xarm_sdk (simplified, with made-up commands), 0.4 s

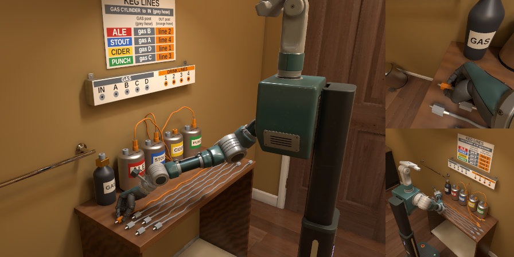R 588 203 15, -4 61 -79, 98 -13 -15, 4, tips 15 32 124, 16 59 124, 7 44 68, -9 40 61, -21 39 55. Base. Camera -151 961 727, 46 -83 -32, -87 -49 1
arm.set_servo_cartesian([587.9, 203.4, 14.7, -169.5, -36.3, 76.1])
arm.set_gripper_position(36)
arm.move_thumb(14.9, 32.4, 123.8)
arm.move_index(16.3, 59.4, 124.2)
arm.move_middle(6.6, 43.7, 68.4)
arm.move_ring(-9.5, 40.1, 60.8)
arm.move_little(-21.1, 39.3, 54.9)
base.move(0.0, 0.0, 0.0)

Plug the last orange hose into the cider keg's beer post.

arm.set_servo_cartesian([584.6, 202.1, 47.4, -170.2, -35.4, 77.0])
arm.set_gripper_position(0)
arm.move_thumb(20.1, 65.1, 108.1)
arm.move_index(21.7, 29.6, 109.1)
arm.move_middle(6.6, 43.7, 64.6)
arm.move_ring(-9.9, 40.6, 56.7)
arm.move_little(-21.1, 40.7, 52.3)
